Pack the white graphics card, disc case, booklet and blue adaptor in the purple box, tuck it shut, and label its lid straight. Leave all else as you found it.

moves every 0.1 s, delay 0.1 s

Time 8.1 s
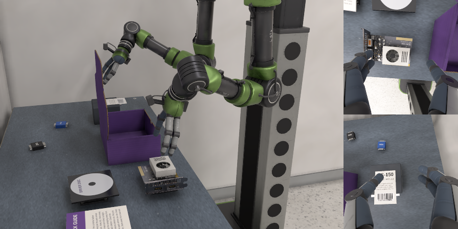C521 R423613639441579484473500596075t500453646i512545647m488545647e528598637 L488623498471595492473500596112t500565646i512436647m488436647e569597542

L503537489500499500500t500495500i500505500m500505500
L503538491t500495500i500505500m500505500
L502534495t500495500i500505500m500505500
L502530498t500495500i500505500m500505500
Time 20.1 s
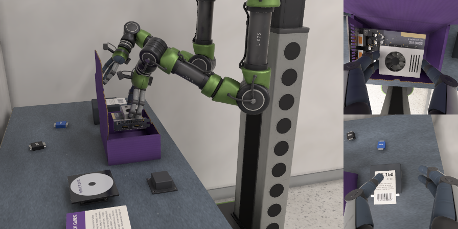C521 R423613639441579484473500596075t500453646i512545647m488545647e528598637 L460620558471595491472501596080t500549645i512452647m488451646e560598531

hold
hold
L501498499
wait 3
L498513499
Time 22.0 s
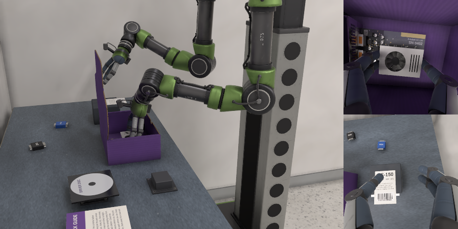C521 R423613639441579484473500596075t500453646i512545647m488545647e528598637 L458645557471595490472501596080t500549645i512452647m488451646e564598530

L501498500t500494500i500505500m500504500
Lt500501500i500499500m500499500
L501494500t500502500i500498500m500498500
L502482500501500499500t500503500i500497500m500497500
L502467500501500498500t500504500i500496500m500496500
L503451500502500497500t500512500i500489500m500489500
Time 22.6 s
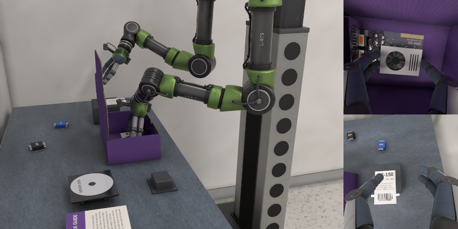C521 R423613639441579484473500596075t500453646i512545647m488545647e528598637 L458642557471595491473501596086t500552645i512449647m488449646e563598530

L505442497502500496500t500517500i500482500m500483500
L509446483503498496500t500517501i500484501m500484501
L514457466503496496500
L519475450502493498500t500508500i500493500m500493500
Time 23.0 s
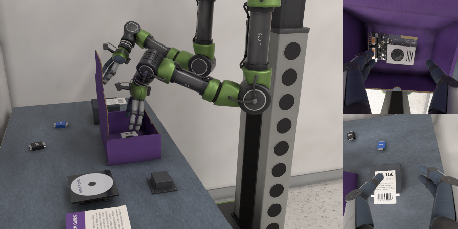C521 R423613639441579484473500596075t500453646i512545647m488545647e528598637 L459627556474596493472500596117t500567645i512433647m488433647e560598531

L522488440502492499500m500496500
L523497435502492500500i500497499
L523500433502492500500
L523501433501491500500
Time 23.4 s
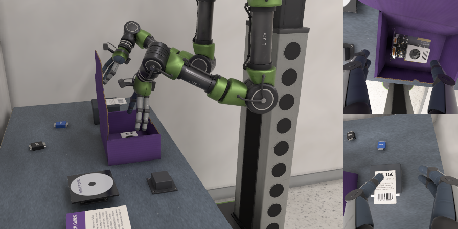C521 R423613639441579484473500596075t500453646i512545647m488545647e528598637 L467621536477597495464497593126t500575645i512426647m488426647e567597533

L522501433501491501500
L520502432501491500500
L516502432501490500500
L508503436501483499500
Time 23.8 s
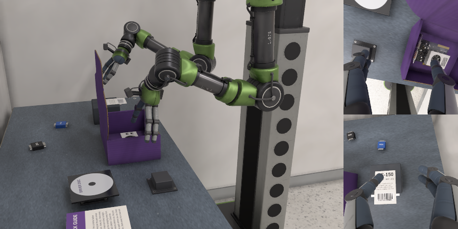C521 R423613639441579484473500596075t500453646i512545647m488545647e528598637 L473621517476597495456494590126t500575645i512426647m488426647e569597536

L499503442501475498500
L491503450501467497500
L485502455501461496500
L480502459502458495500
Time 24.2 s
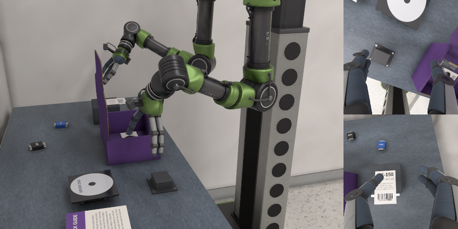C521 R423613639441579484473500596075t500453646i512545647m488545647e528598637 L474622497480598491436494577126t500575645i512426647m488426647e563598535

L475503460502457495500
L471503463502457496500
L468504467501457496500
L459504473501459497500
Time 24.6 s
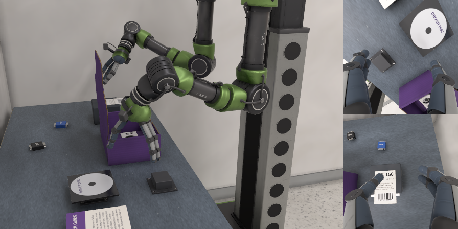C521 R423613639441579484473500596075t500453646i512545647m488545647e528598637 L466624482493599487406497533126t500575645i512426647m488426647e553598528

L450506480500462498500
L440507489500465499500
L438507497499469500500
L453504501499479501500
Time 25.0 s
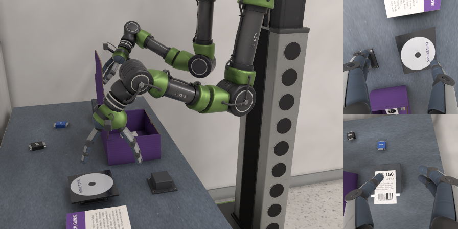C521 R423613639441579484473500596075t500453646i512545647m488545647e528598637 L452626476501599487400500495126t500575645i512426647m488426647e542596523

L474502502499489501500
hold
hold
L501499501
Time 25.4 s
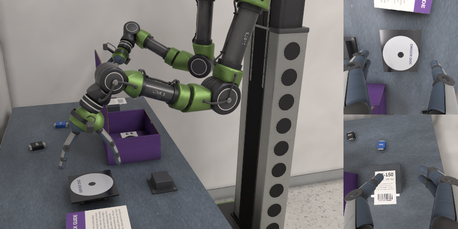C521 R423613639441579484473500596075t500453646i512545647m488545647e528598637 L440627476503599487403500476126t500575645i512426647m488426647e532594520

hold
Lt500501499i500498499m500498499
Lt500509495i500491495m500491495
Lt500519489i500481489m500481489
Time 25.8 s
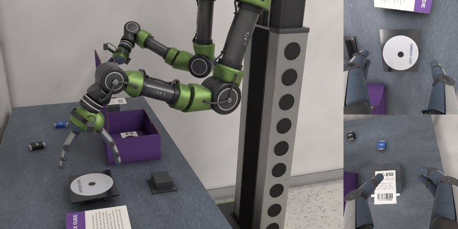C521 R423613639441579484473500596075t500453646i512545647m488545647e528598637 L440627476503599486403500476126t500576645i512425646m488425646e532594520

Lt500524484i500476485m500476484
Lt500520485i500479485m500479485
Li500487490
Li500494495
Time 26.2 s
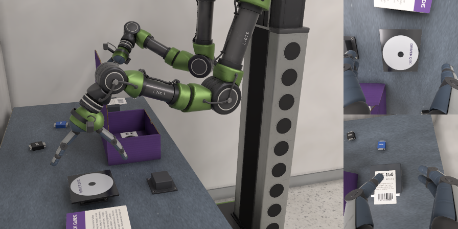C521 R423613639441579484473500596075t500453646i512545647m488545647e528598637 L440627476503599486403500476126t500598631i512404633m488404633e532594520

Lm500497498
hold
L501508500t500494504i500506504m500506504
L501523501m500506504
L502536501
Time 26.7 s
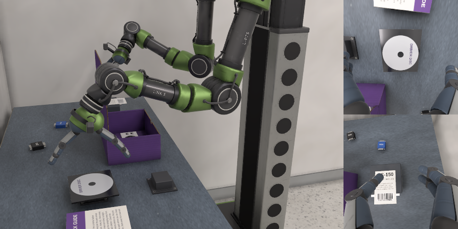C521 R423613639441579484473500596075t500453646i512545647m488545647e528598637 L440628476503599486403500476126t500599630i512401631m488401631e532594520

L502539501t500495504i500505503m500505503
L501537501t500495504i500505503m500505503
L501532500t500495503
L501525500t500494504i500504502m500504502
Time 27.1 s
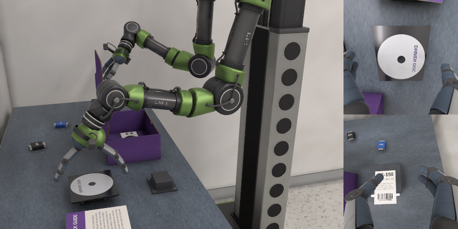C521 R423613639441579484473500596075t500453646i512545647m488545647e528598637 L440640476503599487403500476126t500592635i512407635m488407635e534594521

L501515500t500494504i500504502m500503502
Li500506504m500506504
Lt500496503
L501500501500501500500t500496503i500504503m500505504
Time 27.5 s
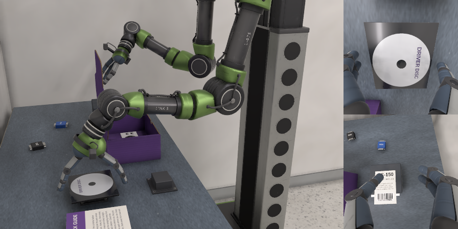C521 R423613639441579484473500596075t500453646i512545647m488545647e528598637 L440646476503599486403500476126t500586639i512412637m488412638e535595522

Lt500496503i500504503m500505503
Lt500495503i500504503m500505503
L501499500t500494503i500504503m500506503
Lt500494503i500505503m500504503
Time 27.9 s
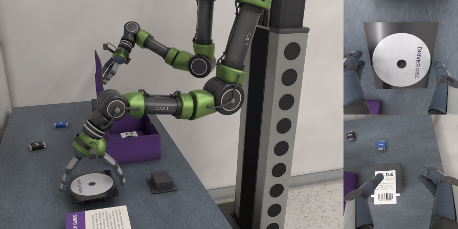C521 R423613639441579484473500596075t500453646i512545647m488545647e528598637 L440646476503599486403500477126t500581642i512416641m488417641e535595522

Li500505503m500503502
Lt500497502i500505503m500503502
Lt500497502i500504503m500505503
Lt500493501i500505503
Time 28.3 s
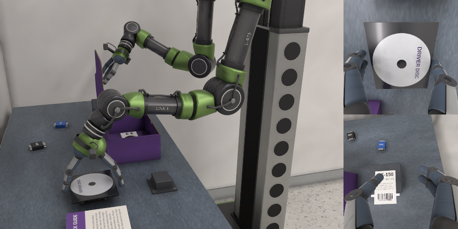C521 R423613639441579484473500596075t500453646i512545647m488545647e528598637 L440646476503599486403500477126t500576645i512422644m488421644e535595522

Lt500496500i500505502m500504502
Lt500495500i500507501m500505501
Lt500496500m500505501
Lt500499500i500501500m500506500
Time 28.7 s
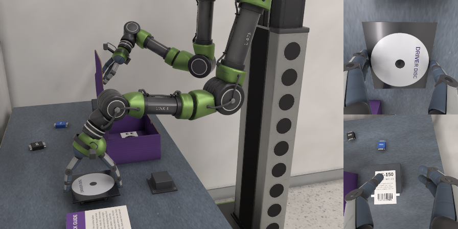C521 R423613639441579484473500596075t500453646i512545647m488545647e528598637 L440646476503599486403500477126t500571645i512427646m488427646e535595522

Lm500505500
Lt500497501i500504501m500501500
Lt500491502i500508502m500503502
Lt500486503i500510503m500506503
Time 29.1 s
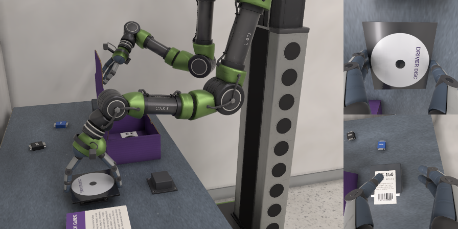C521 R423613639441579484473500596075t500453646i512545647m488545647e528598637 L440646476503599486403500477125t500571645i512428646m488430646e535595522

Lt500486503i500511503m500509503
Lm500510503
hold
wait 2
L501489499
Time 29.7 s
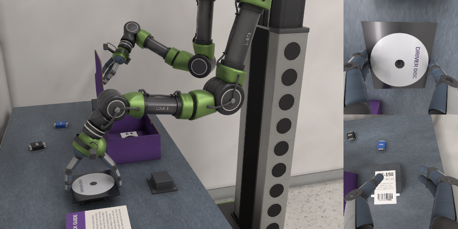C521 R423613639441579484473500596075t500453646i512545647m488545647e528598637 L440646476503599487403500477122t500568645i512428646m488430647e535595522

L502476497
L505459492
L510449489500502500500
L525450489500512500500
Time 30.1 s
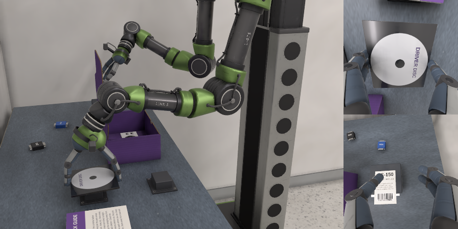C521 R423613639441579484473500596075t500453646i512545647m488545647e528598637 L441638475503599487403500477121t500568645i512429646m488430647e535595521

L541458493500524500500
L554471502500535500500
L559480510500541500500
L556488519500545500500
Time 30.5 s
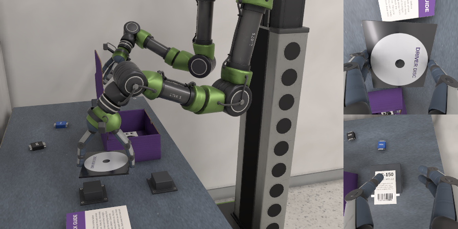C521 R423613639441579484473500596075t500453646i512545647m488545647e528598637 L453625473499599486400500503121t500568645i512429646m488430647e541596522

L551493526500546500500
L546496531500546500500
L543497534500546499500
L537498537501546499500
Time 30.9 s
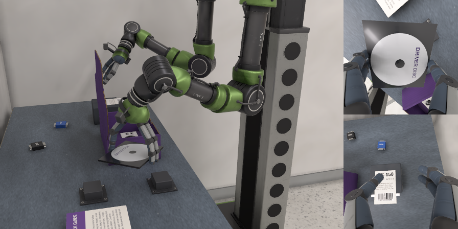C521 R423613639441579484473500596075t500453646i512545647m488545647e528598637 L470622482492599488414500552121t500568645i512429646m488430647e552598527

L530498540501545499500
L520499548501541499500
L509499556501536499500
L495500564501530499500
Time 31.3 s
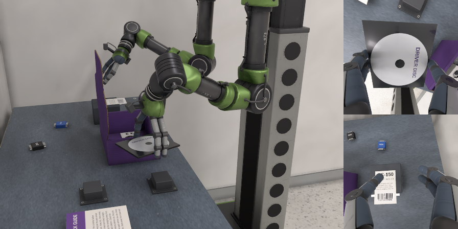C521 R423613639441579484473500596075t500453646i512545647m488545647e528598637 L479622495488599492449500586121t500568645i512429646m488430647e558598532

L484500567501526500500
L477500569501520500500
L474500569501516500500
L474500570
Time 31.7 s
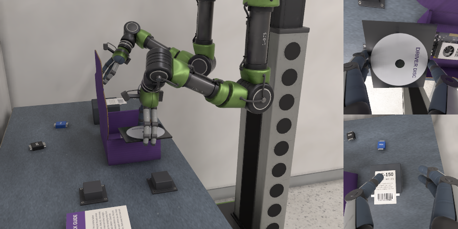C521 R423613639441579484473500596075t500453646i512545647m488545647e528598637 L472622519487599496477500597121t500568645i512429646m488430647e559598532

L474500570501505500500
L475500570
L475500571
L476500571
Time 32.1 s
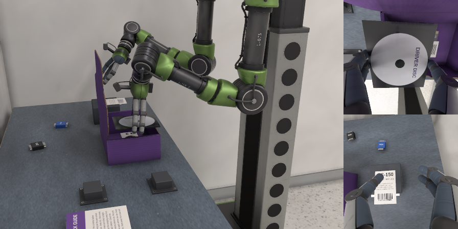C521 R423613639441579484473500596075t500453646i512545647m488545647e528598637 L465622539487599497482501598121t500568645i512429646m488430647e556598531

L477499568
L484499549
L491499528
hold
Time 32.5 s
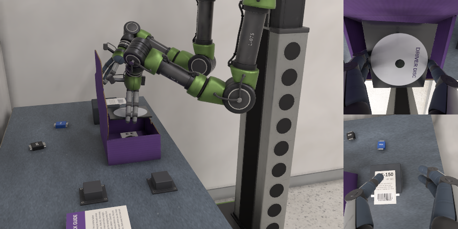C521 R423613639441579484473500596075t500453646i512545647m488545647e528598637 L458622559487599497482501598121t500568645i512429646m488430647e549597532

hold
hold
hold
L497512498
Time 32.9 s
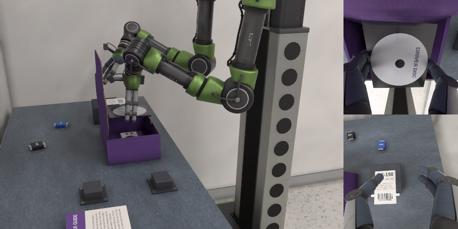C521 R423613639441579484473500596075t500453646i512545647m488545647e528598637 L457622560487599498481500598121t500568645i512429646m488430647e548597533

L494525498
L494538497
L497543498
L500542499
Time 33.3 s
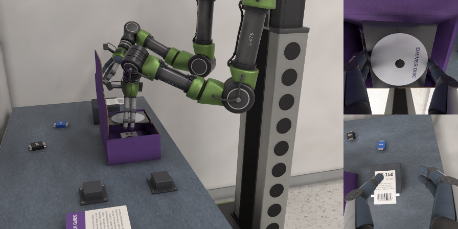C521 R423613639441579484473500596075t500453646i512545647m488545647e528598637 L455630560487599498481500598121t500568645i512429646m488430647e548597532

L501538500
L501530500
L501522500
L501513500
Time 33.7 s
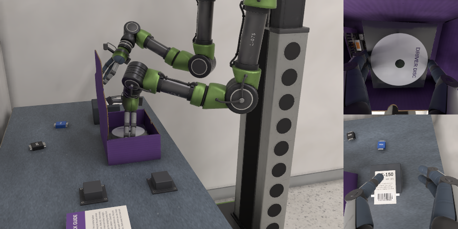C521 R423613639441579484473500596075t500453646i512545647m488545647e528598637 L455643559487599498481500598121t500568645i512429646m488430647e551598532

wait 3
L501499500t500494502i500506502m500504502
Lt500499500i500500501m500500501
L501498500t500502500i500498500m500499500
L501494500t500503500i500497500m500498500
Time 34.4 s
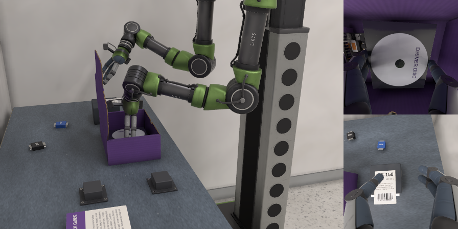C521 R423613639441579484473500596075t500453646i512545647m488545647e528598637 L455644560487599498481499598124t500569645i512428646m488428647e551598532

L502480500499498502500t500504500i500497499m500497499
L504464500499496505500t500509498i500493497m500492496
L506447499498494507500t500513495i500491495m500489494
L508440495498493509500m500492495
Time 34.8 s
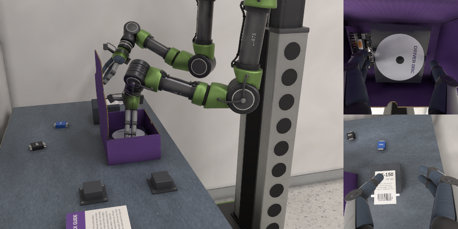C521 R423613639441579484473500596075t500453646i512545647m488545647e528598637 L456637560484599497479500598126t500576644i512423645m488424645e552598532

L512449477498494508500
L517466458499496506500
L521484441499498504500m500499500
L523495433499500504500
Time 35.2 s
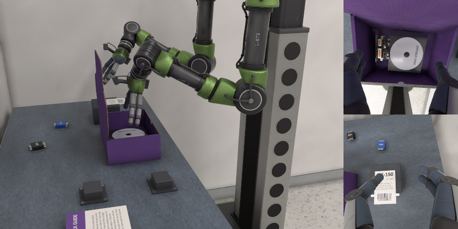C521 R423613639441579483473500596075t500453646i512545647m488545647e528598637 L459622552476597494473499596126t500584640i512417641m488418641e557598531

L523500431498500504500
L523501431
L522502431498500503500
L522502430498500503500
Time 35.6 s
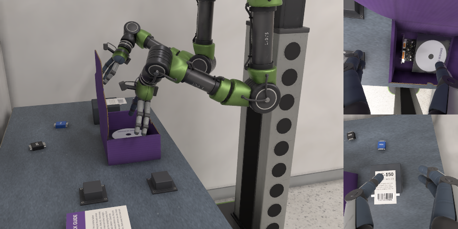C521 R423613639441579484473500596075t500453646i512545647m488545647e528598637 L467621529472596493473499596126t500584640i512417641m488417641e566598533

L519502429498500503500
L516502429499500503500i500501500
L510503428
L504503427499500500500
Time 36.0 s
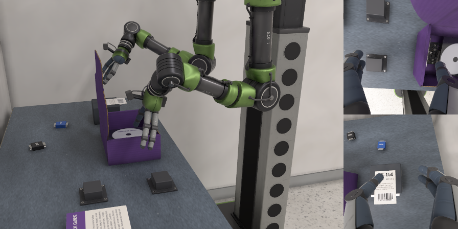C521 R423613639441579484473500596075t500453646i512545647m488545647e528598637 L473622507468595492473499596126t500584640i512417641m488417641e566597536

L497503427498499499500
L491502427498497498500
L485502428498496498500
L481502430498496498500
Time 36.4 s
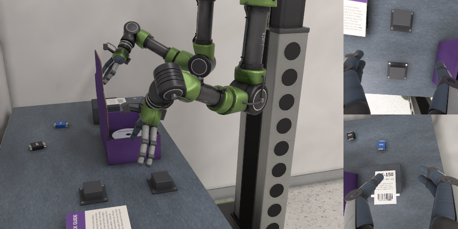C521 R423613639441579484473500596075t500453646i512545647m488545647e528598637 L471623480469595491471500596126t500584640i512418641m488417641e552598525

L479502431498496498500
L477502432498497498500
L476502432499498497500
L474503432500500496500
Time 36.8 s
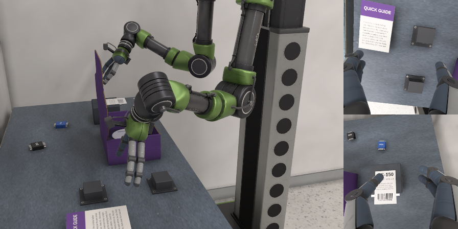C521 R423613639441579484473500596075t500453646i512545647m488545647e528598637 L465624460472595488468502595126t500584640i512418641m488417641e542595514

L471505433502503495500
L471506438503505494500
L478504456503505495500
hold
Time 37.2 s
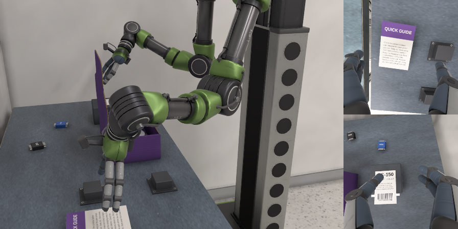C521 R423613639441579484473500596075t500453646i512545647m488545647e528598637 L454627437478597493472501596126t500584640i512418641m488417641e525583491

hold
hold
hold
hold
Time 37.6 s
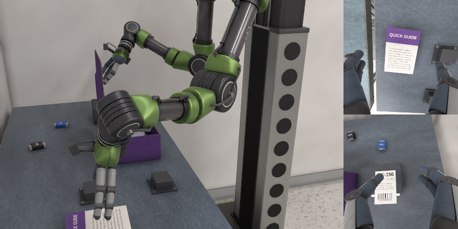C521 R423613639441579484473500596075t500453646i512545647m488545647e528598637 L454627435479597493473501596126t500584640i512418641m488417641e524581489

hold
hold
L500500502
hold
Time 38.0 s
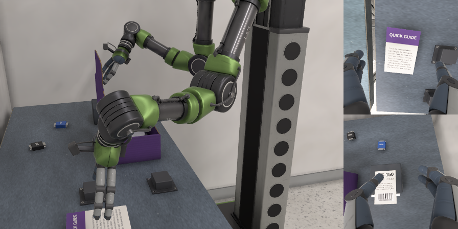C521 R423613639441579484473500596075t500453646i512545647m488545647e528598637 L453627435479597493473501596126t500584640i512418641m488417641e524581489

hold
L501499501
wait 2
L501514501500501500500t500494503i500502502m500506503
L501529501501502499500
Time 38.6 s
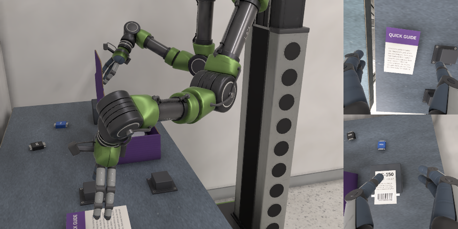C521 R423613639441579484473500596075t500453646i512545647m488545647e528598637 L453628435479597493473501596126t500583641i512418641m488418642e524581489

L501539501t500494503i500503502
L501539501501502499500t500496503i500505503m500504503
L501535501i500505503m500503502
L501529501t500497502m500504502
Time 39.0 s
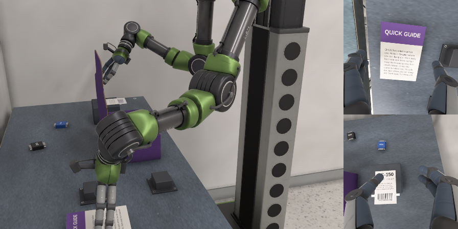C521 R423613639441579484473500596075t500453646i512545647m488545647e528598637 L453639435480598495475500597126t500578644i512421644m488423645e523580488

L501519501t500493501i500505502m500506501
Li500505502
Lt500495500i500505501m500506500
Lt500496500i500506501m500505500
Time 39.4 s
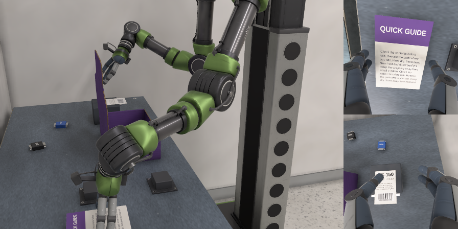C521 R423613639441579484473500596075t500453646i512545647m488545647e528598637 L454645435480598495476500597126t500571646i512426646m488429646e523580488

Lt500496500i500505500m500505500
Lt500496500i500505500m500505500
Lt500496500i500504500m500505500
Lt500496500i500504500m500505500
Lt500496500i500504500m500505500
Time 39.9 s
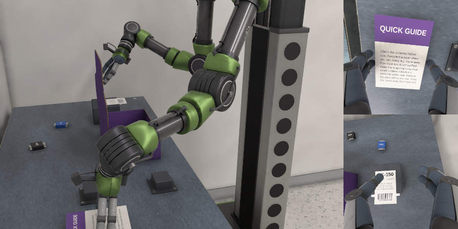C521 R423613639441579484473500596075t500453646i512545647m488545647e528598637 L454645435480598495476500597111t500564646i512435647m488438647e523580488

Lt500496500i500504500m500505500
Lt500496500i500504500m500505500
Lt500496500i500504500m500505500
Lt500501500i500504500m500501500
Li500504500
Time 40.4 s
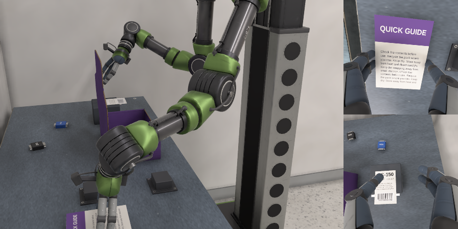C521 R423613639441579484473500596075t500453646i512545647m488545647e528598637 L454646435480598495476500597102t500560646i512440647m488442646e523580488

Lt500499500i500499500m500501500
Lt500494501i500501501m500504501
Lt500490501i500503501m500507501
Lt500489501i500507501m500509501
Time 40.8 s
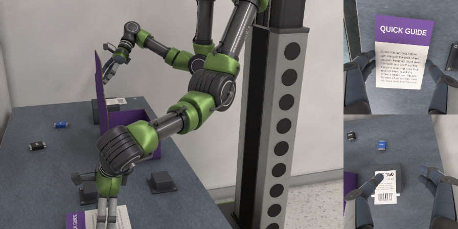C521 R423613639441579484473500596075t500453646i512545647m488545647e528598637 L454646435480598495476500597102t500560646i512440647m488443646e523580488

Lt500491501
Li500507501m500509501
L501499500
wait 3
R494502496500500499500 L501489502
